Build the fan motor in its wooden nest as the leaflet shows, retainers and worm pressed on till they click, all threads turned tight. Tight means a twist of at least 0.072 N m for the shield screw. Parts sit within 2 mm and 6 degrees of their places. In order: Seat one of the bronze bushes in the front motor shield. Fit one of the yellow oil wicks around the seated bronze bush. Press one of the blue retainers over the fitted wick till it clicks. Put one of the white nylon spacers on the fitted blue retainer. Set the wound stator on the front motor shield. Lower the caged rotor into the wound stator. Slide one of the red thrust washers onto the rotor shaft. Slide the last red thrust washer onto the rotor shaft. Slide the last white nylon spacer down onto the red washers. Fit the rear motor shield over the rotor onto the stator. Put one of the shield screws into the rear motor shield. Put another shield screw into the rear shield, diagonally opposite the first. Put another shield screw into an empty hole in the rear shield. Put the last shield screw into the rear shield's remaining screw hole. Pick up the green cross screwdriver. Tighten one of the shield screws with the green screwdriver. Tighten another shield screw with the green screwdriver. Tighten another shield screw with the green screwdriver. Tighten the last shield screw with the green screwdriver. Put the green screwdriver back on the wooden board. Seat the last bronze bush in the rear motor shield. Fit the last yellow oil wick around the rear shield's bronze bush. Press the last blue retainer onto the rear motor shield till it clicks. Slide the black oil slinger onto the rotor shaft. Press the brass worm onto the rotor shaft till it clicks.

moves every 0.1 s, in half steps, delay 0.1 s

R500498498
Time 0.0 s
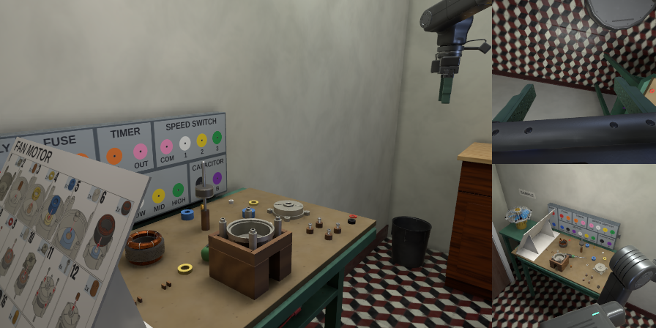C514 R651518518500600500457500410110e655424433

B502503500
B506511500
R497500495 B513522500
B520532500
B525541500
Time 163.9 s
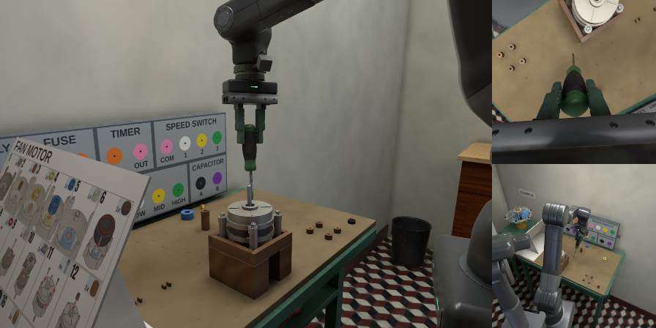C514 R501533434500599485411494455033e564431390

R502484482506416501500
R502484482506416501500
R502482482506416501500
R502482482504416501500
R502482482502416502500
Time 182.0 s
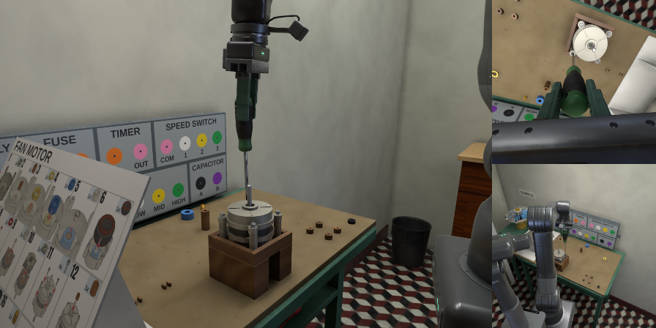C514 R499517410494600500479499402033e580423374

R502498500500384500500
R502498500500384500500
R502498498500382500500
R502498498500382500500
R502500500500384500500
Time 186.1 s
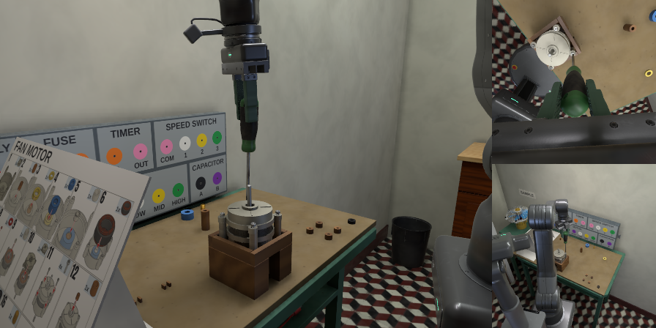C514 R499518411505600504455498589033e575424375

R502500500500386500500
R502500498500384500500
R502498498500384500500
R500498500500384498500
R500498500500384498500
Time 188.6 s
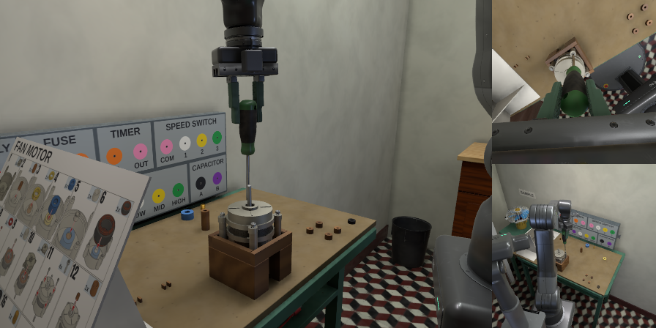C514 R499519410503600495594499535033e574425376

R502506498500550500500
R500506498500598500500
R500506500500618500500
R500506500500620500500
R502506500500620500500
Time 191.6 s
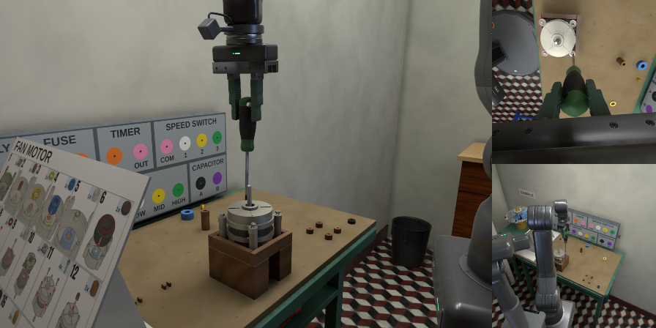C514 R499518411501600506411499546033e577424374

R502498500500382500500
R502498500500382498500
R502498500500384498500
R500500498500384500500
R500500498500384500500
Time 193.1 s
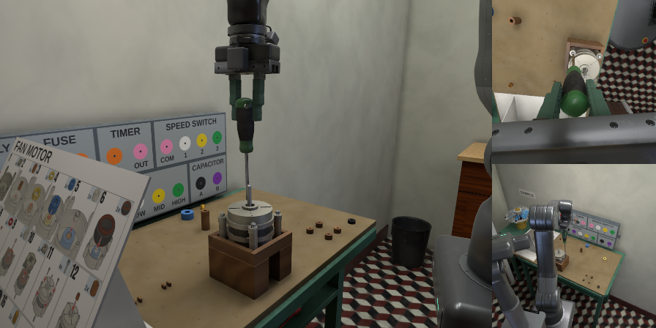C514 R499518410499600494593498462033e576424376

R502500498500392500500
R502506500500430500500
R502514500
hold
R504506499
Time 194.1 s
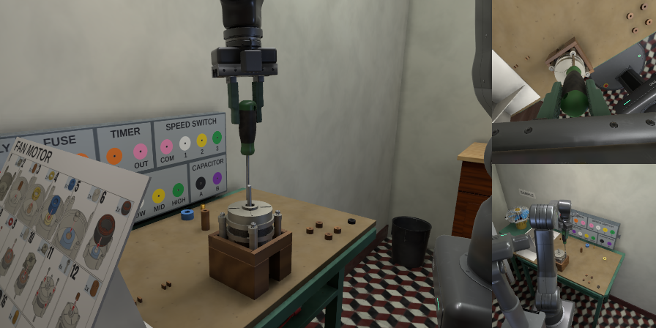C514 R499519410503600495594499533033e574425376

R502506500500614500500
R502506500500618500500
R500506498500620500500
R500506498500622500500
R500506500500622500500
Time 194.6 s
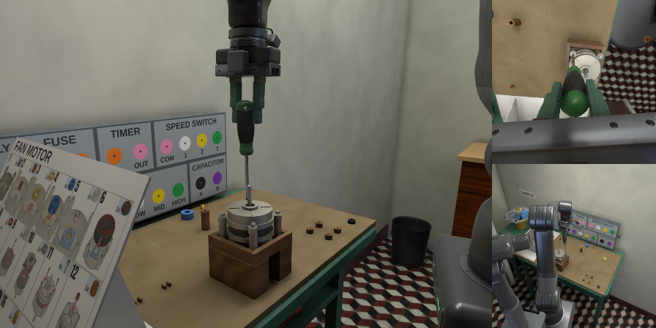C514 R499519410497600495581499441033e577424376

R502506500498620500500
R502506500498620500500
R500506498500620500500
R500506498500620500500
R502506500500620502500
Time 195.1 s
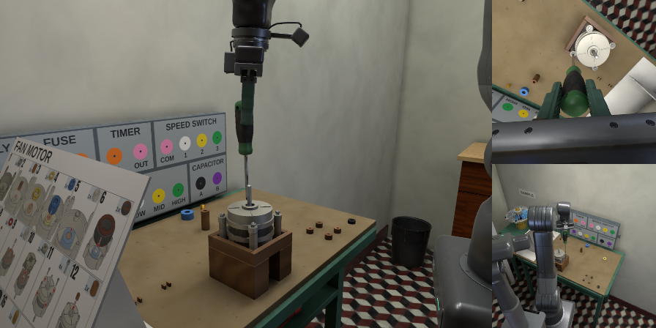C514 R499519411494600500485499401033e579423375

R502506500498620502500
R500506500498620502500
R500506500500620500500
R500506500500620502500
R502506500500622502500
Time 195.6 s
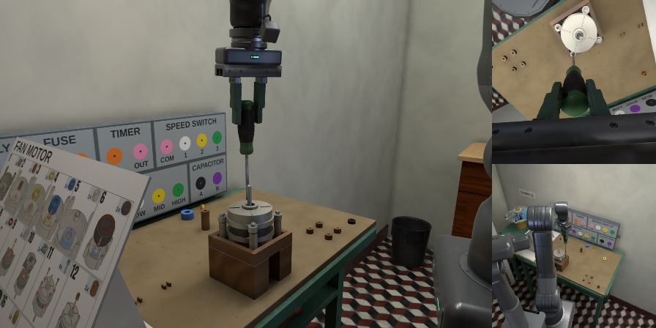C514 R499519411497600506406499467033e578424374

R502506500500622502500
R500506500500622502500
R500506500500622502500
R500506500500622502500
R502504500500614502500
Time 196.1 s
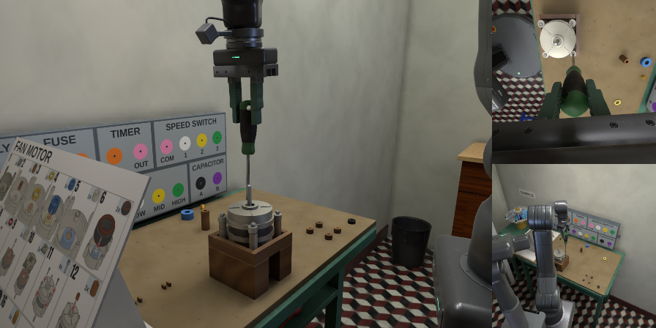C514 R499519411504600505427499568033e575424374

R500502500502574502500
R500500500502528502500
R500496500
R500494500500500502500
R500490500
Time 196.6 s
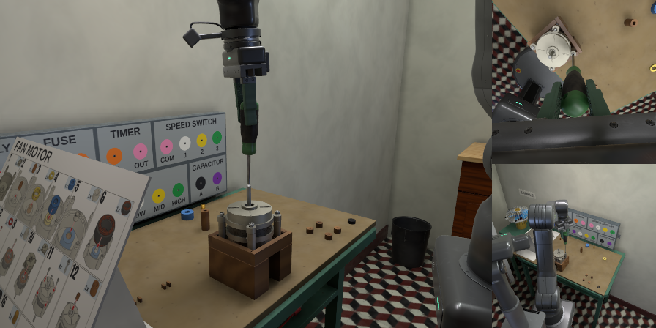C514 R499519410506600503470499595033e574425375

R500488500500490502500
R502494500500450502500
R502498500500408500500
R502498500500388500500
R502498500500384500500
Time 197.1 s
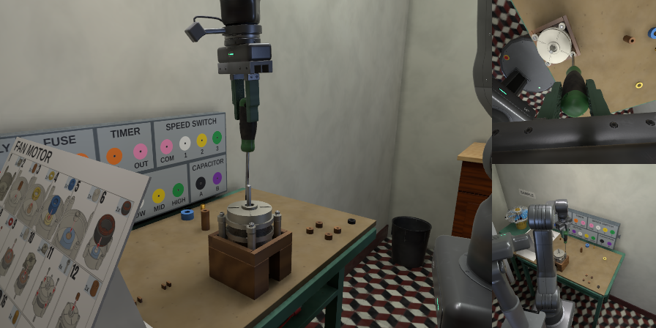C514 R499518411504600505438499579033e575424374

R502500498500384500500
R502500498500384500500
R502498500500384500500
R502498500500382500500
R502498500500382500500
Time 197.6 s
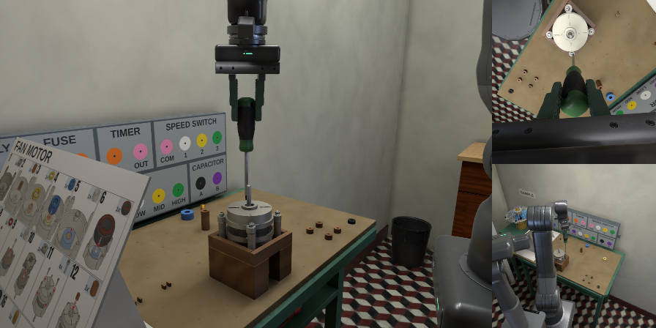C514 R499518411497600506401498483033e579423374

R502498498500384498500
R502498498500384498500
R500500498500384500500
R502500500500384500500
R502498500500382500500
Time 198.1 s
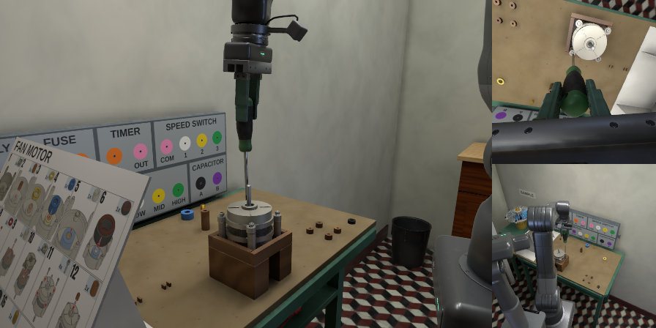C514 R499518410494600501468499405033e580423374

R502498500500382500500
R502500498500384500500
R502498498500384500500
R502498498500384500500
R502498500500384500500
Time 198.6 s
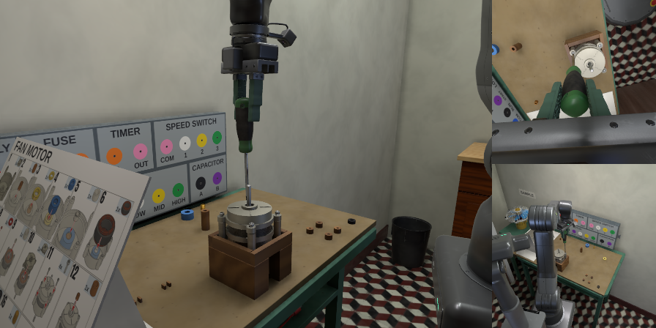C514 R499518410497600495568499427033e578424375

R502498500500382500500
R502498500500382500500
R502502498500392500500
R502508500500432500500
R502512500500474500500
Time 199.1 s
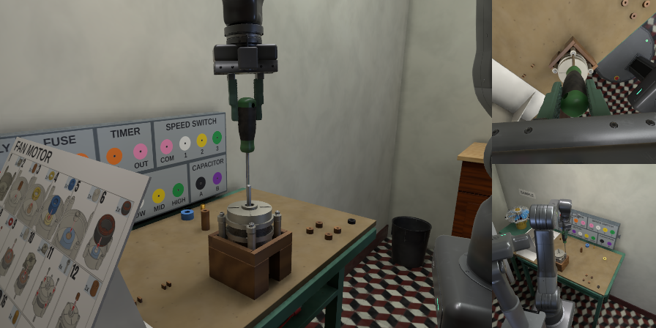C514 R499518410503600495597498524033e574425376

R502510500
hold
hold
R502504498500548502500
R504504499500598502500
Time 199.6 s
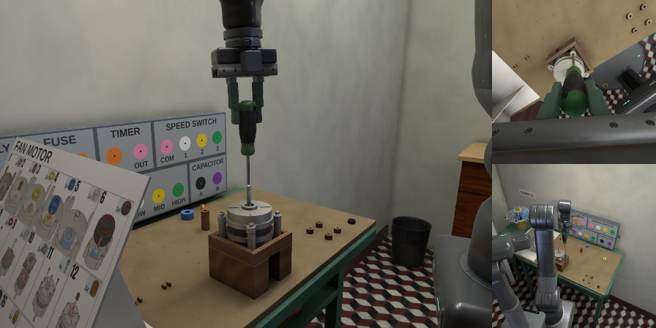C514 R499519410504600495594498535033e574425376

R502504498500620502500
R500498500500482500500
hold
hold
hold
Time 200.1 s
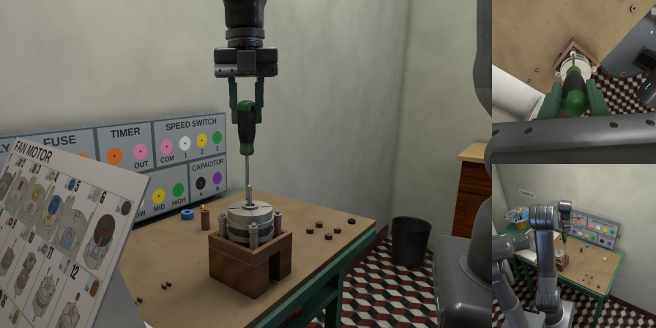C514 R499519410501600494600499508033e575425376

hold
R506502499500530498500
R506504499500558498500
R506504499500546498500
hold
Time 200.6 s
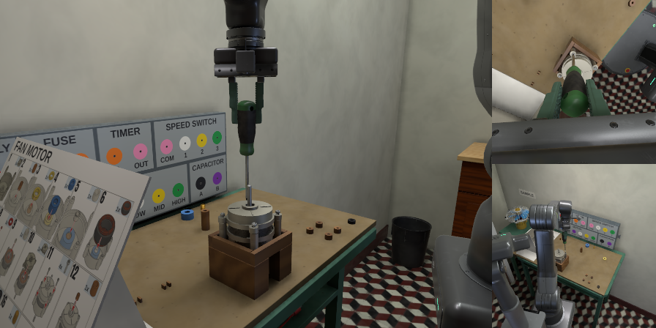C514 R499519410500600494600499490033e576424376

hold
hold
R502504500500552500500
R504504501500600500500
R504504501500618500500
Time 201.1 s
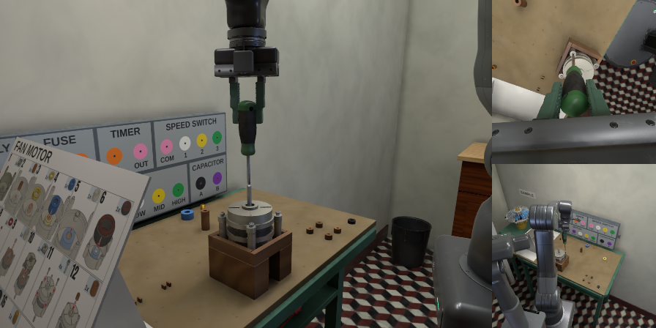C514 R499519410500600495596499472033e576424376

R504504501500616500500
R502504500500592500500
R502504500500564498500
R500498500500500500500
R502498500500480500500
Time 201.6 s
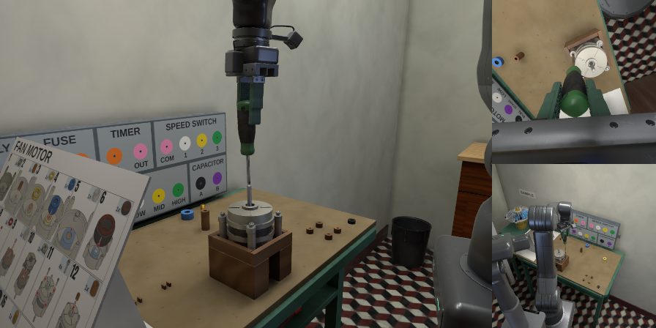C514 R500519410495600497545499411033e578424375

hold
hold
hold
R502500500500506500500
R500502500500534500500
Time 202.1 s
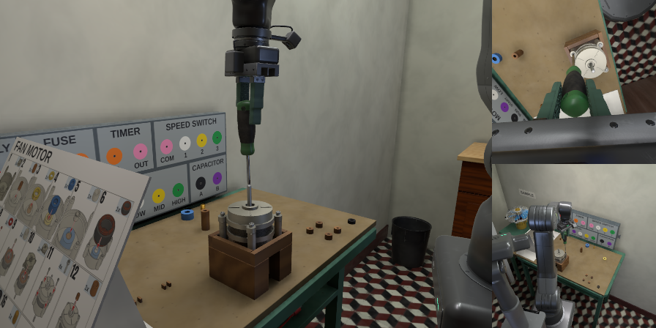C514 R500519411496600496552499415033e578424375

R500504498500558500500
R500504498500546502500
hold
hold
hold
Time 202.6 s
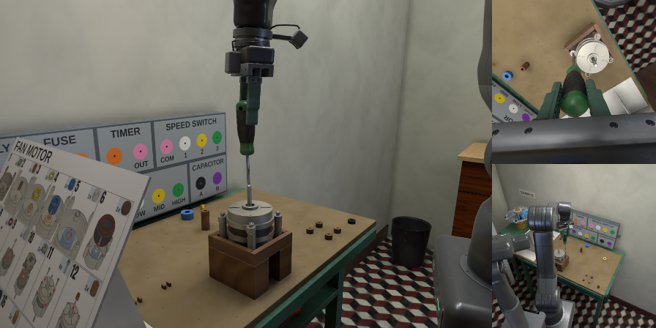C514 R499519410494600498528499404033e579423375

R502502498500498500500
R502496498500490500500
R502480498500490500500
R504464499500488500500
R506468497500464500500
R509480491500432500500
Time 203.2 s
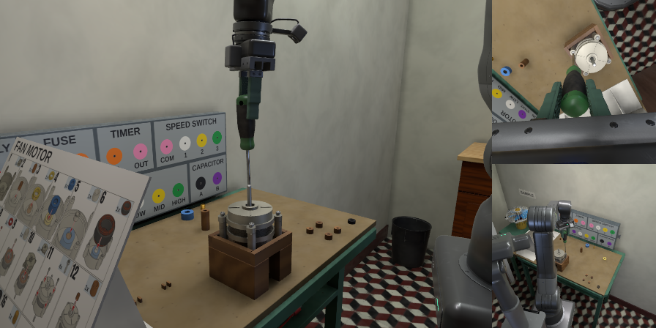C514 R500516410494600497535499406033e581423374

R516492486500408500500
R523494481500398500500
R527496475500394500500
R530498472500392500500
R530498472500390500500
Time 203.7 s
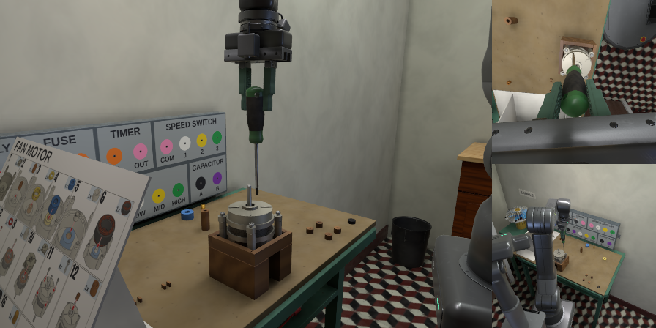C514 R504513406498600494592499461033e584422373

R530500472500390498500
R528500473500392498500
R525502479498392500500
R518502484498392500500
R511504489500398500500
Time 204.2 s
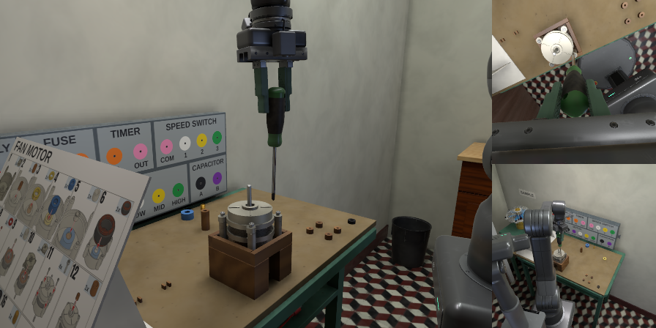C514 R511513399504600496582499557033e589421371

R507502495500436500500
R502500498500476500500
hold
hold
R502508502
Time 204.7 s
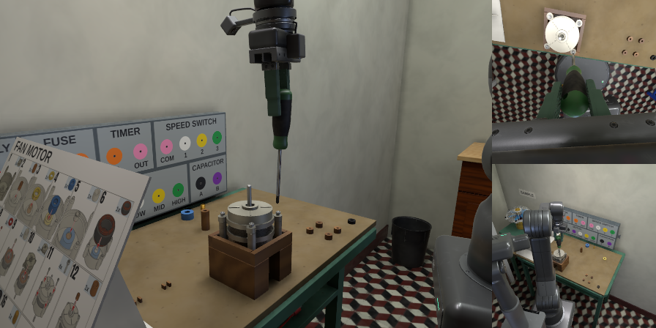C514 R513514398506600498546499589033e590421370

R502520502498500500500
R502524500
R502520500
R502510500
hold
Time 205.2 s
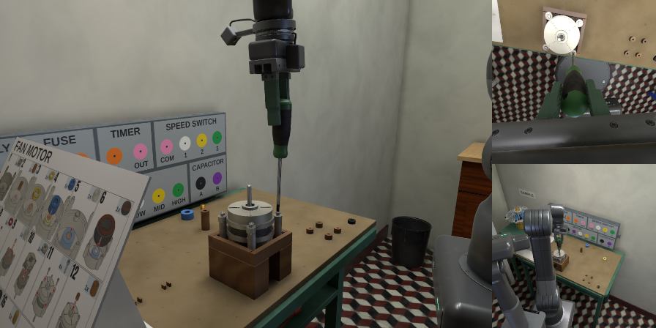C514 R513518398507600497546499589033e588421371

hold
R500504500500546500500
R500504500500594500500
R500504500500612500500
R500504498500614500500
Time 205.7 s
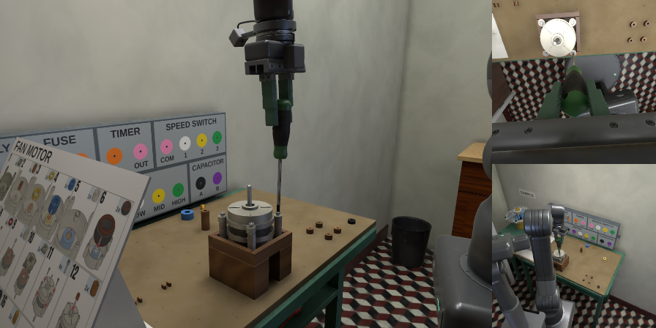C514 R513518398505600495572499569033e588421371

R500504498500614502500
R500504498500614502500
R500504500500616502500
R498506500500616502500
R498506500500614502500
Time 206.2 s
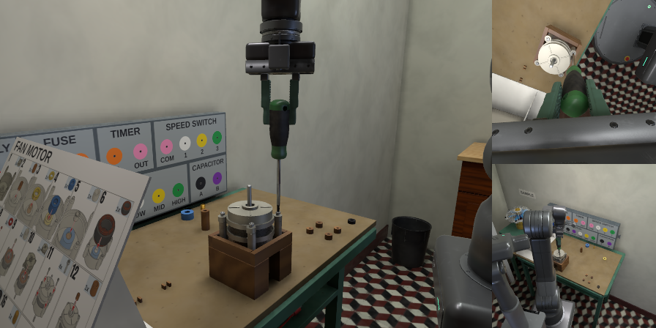C514 R513518398498600493596500473033e592421371

R498506500500614502500
R498506500500616502500
R498506500500616502500
R498506500500614502500
R500506502500614502500
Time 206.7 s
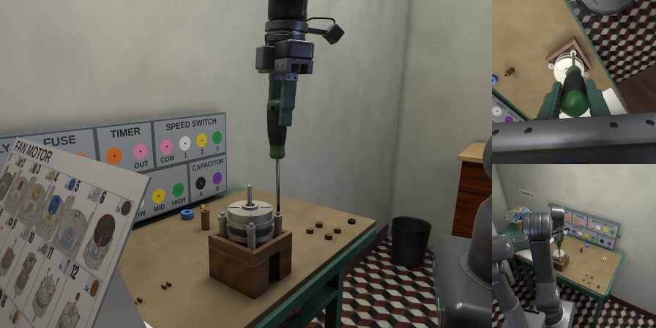C514 R513518398494600498524500403033e595421370

R500506502500614502500
R500506502500614502500
R498506500500614502500
R500506500500616502500
R500504500500616502500
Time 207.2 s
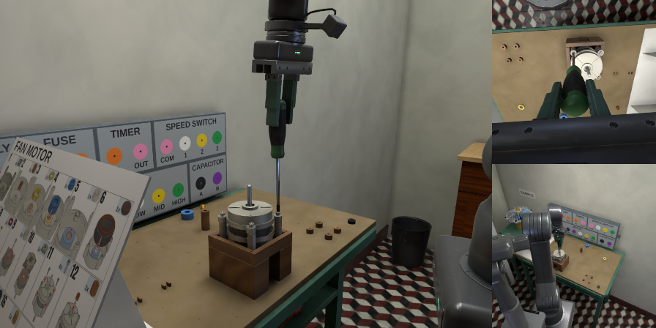C514 R513518398495600505429500430033e595421369

R500504502500614502500
R500504500500614502500
R500504500502614502500
R500504500502614502500
R500504500500614502500
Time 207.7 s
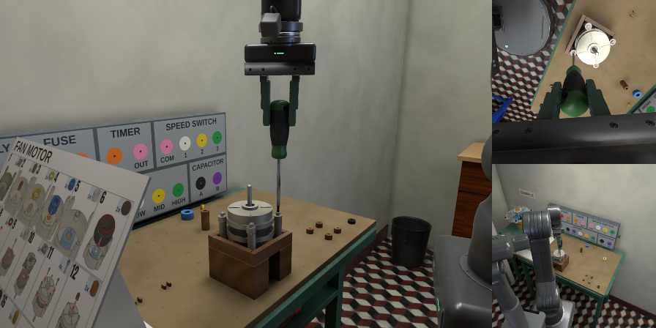C514 R513519398502600507404500527033e592421370

R500504500500614502500
R500502500500606502500
R500496500500564502500
R500488500500510502500
R500486500502450502500
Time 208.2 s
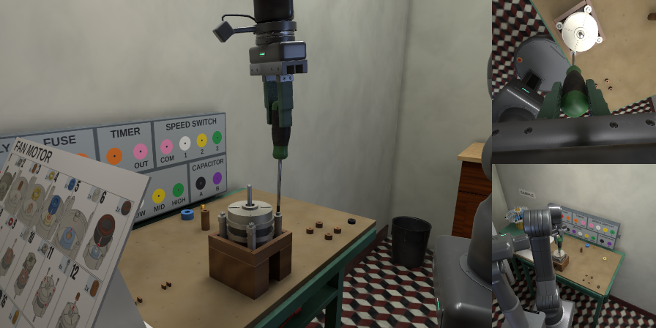C514 R513518398507600503461500592033e589421370

R502492500502406500500
R502498500500388500500
R500500500500384500500
R500500500500384500500
R502498500500384498500
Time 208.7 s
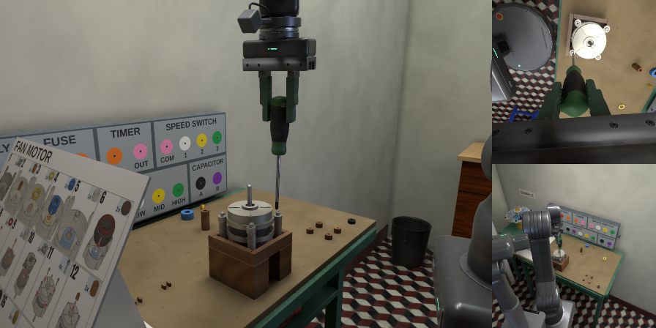C514 R512517398501600507407498538033e592421369

R500498500500384498500
R500500500500384500500
R500500500500384500500
R502498500500384500500
R502498500500382500500
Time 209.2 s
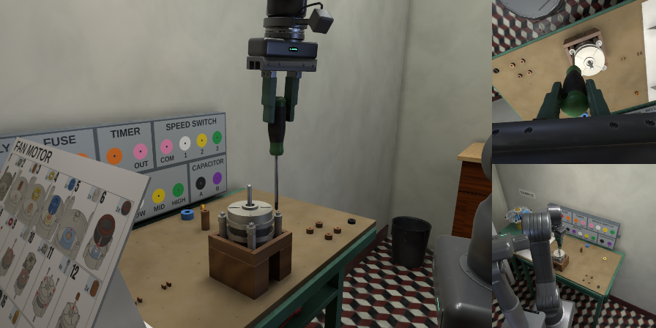C514 R512517398494600505423499437033e596421369

R502500500500382500500
R500500500502384500500
R500498498502384498500
R500498498500382498500
R502500500500382500500
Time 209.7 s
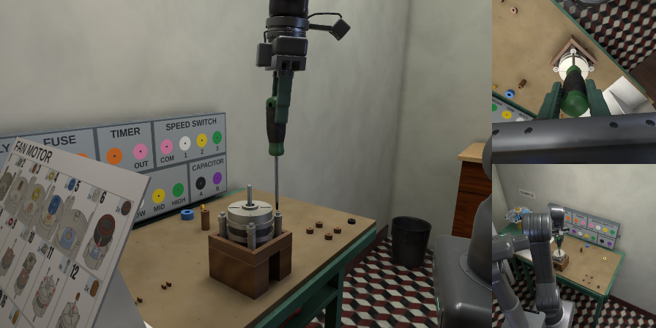C514 R512517398493600498519500402033e596421370

R502500500500384500500
R502498500500384500500
R500498500500384500500
R502498500500384500500
R502500498500382500500
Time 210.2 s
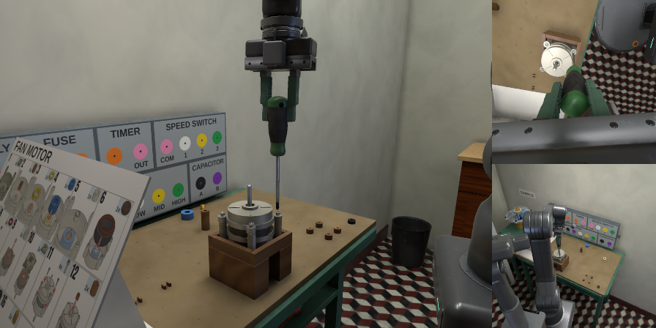C514 R512517398498600493596499471033e592421371

R502502500500390500500
R502508500500432500500
R502512500500474500500
R502510500
hold
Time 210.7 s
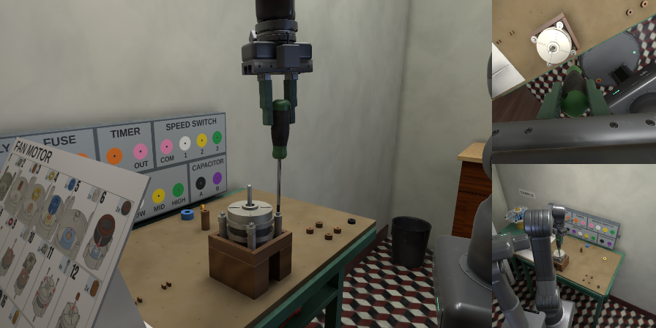C514 R513518398504600494590499543033e589421371

hold
R500504500500550502500
R500504500500598502500
R500504500500618502500
R500504498500620500500
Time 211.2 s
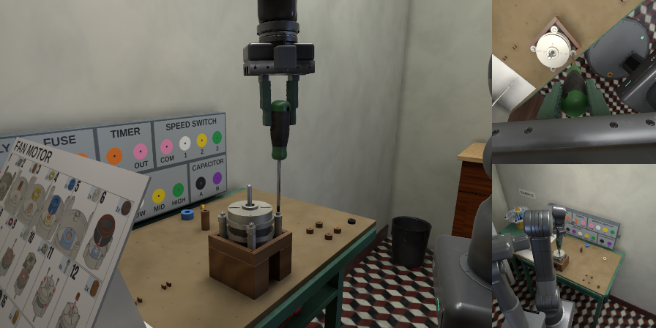C514 R513519398501600493599499511033e590421371

R498504498500620500500
R498504500500620500500
R500504500500620502500
R500504500500620502500
R500504500500620502500
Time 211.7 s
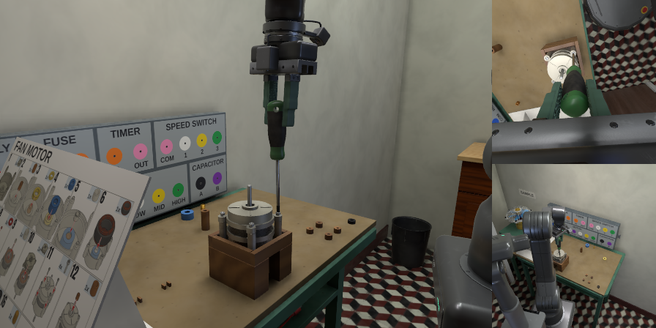C514 R513519398495600496556500417033e594421370

R498504500498620502500
R500504500500620502500
R500504500500620502500
R500504502500620502500
R500504502498620502500
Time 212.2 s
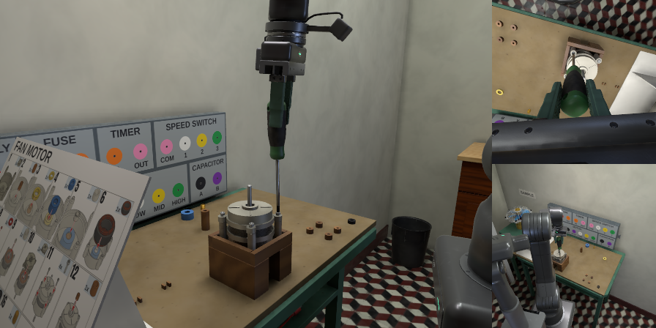C514 R513519398494600503452500412033e595421369

R500504500500620502500
R500506500500620502500
R500506500500620502500
R500506500500620502500
R500506500500620502500
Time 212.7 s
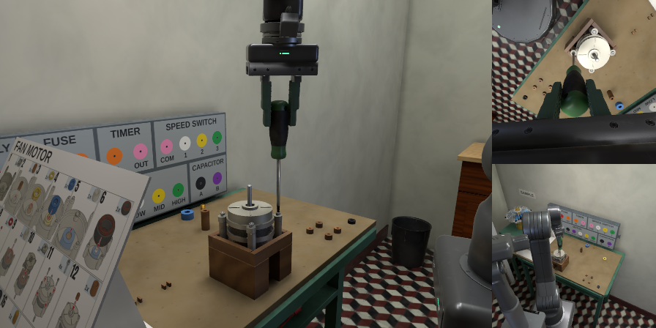C514 R513519398500600507400500501033e592421369

R500506500502620502500
R500506500502620502500
R500504500502612502500
R500496500500566502500
R500490500500510502500
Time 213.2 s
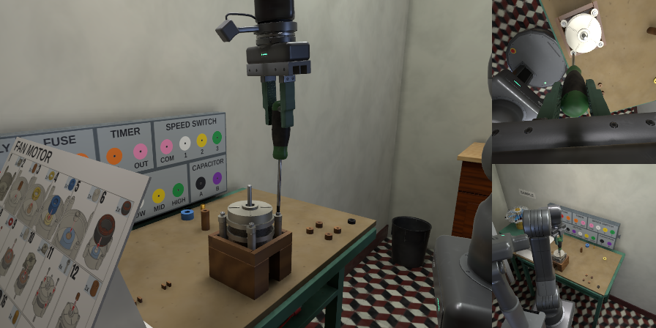C514 R513519398507600504453500588033e589421370

R500488500500452502500
R502494500502408502500
R502498500500388500500
R502498500500384500500
R500500502500384500500
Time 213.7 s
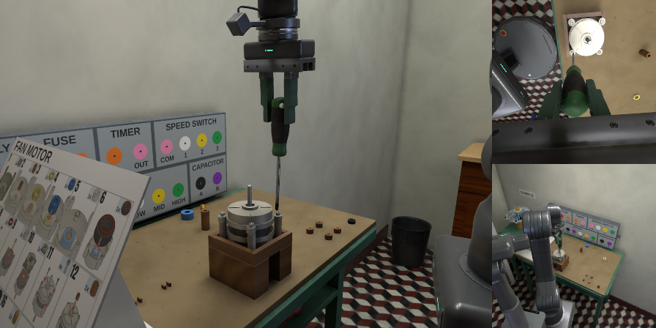C514 R513517398503600506417499556033e591421370

R500500500500384500500
R500498500500384498500
R502498500500384498500
R502498500500384500500
R502500500500382500500
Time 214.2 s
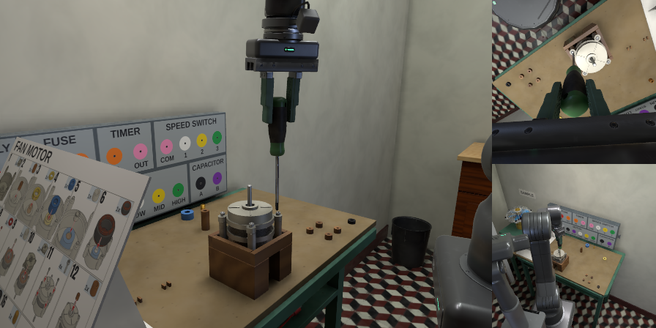C514 R512517398496600506411499454033e595421369

R500500500500382500500
R500498498500384500500
R500498498500384500500
R502500500500384500500
R502500500502384500500
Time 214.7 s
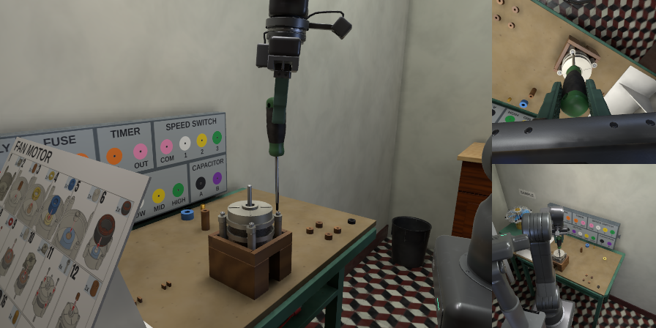C514 R512517398493600499498499400033e596421370

R500498500502382500500
R500498500500382500500
R502500500500384498500
R502500498500384500500
R502498498500382500500
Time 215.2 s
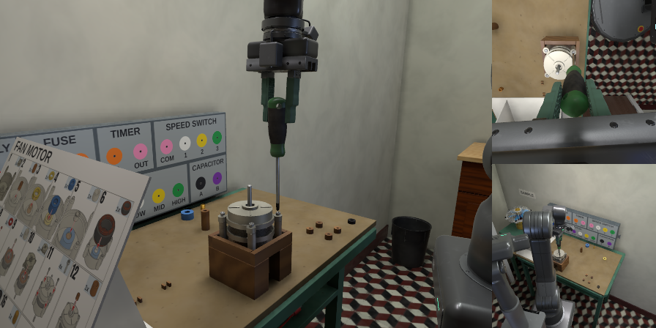C514 R513517398497600493587499451033e593421370

R502498500500382500500
R502500500500392500500
R502508500500432500500
R502514500500474500500
R502510500
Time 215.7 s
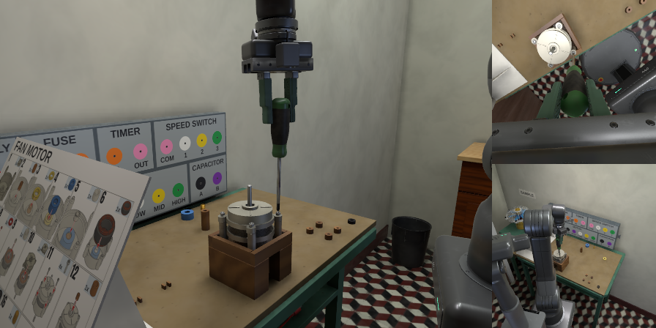C514 R513518398504600494591499541033e589421371

hold
hold
R500506500500550500500
R500506500500598500500
R500506500500618502500
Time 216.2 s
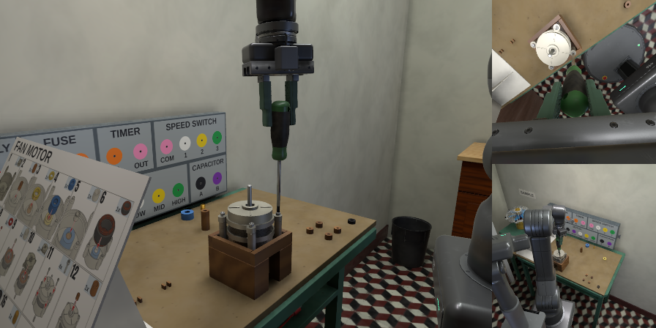C514 R513519398502600493598499521033e589421371

R500506500500620502500
R500506500500620500500
R498506500500620500500
R498506500500620500500
R500506500500620502500
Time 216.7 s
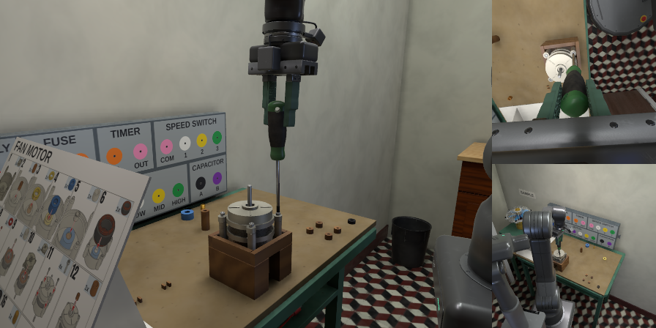C514 R512519398495600495565499424033e593421370

R500506500500620502500
R500506500500620502500
R498506500500620502500
R500506500500620502500
R500506502500620502500
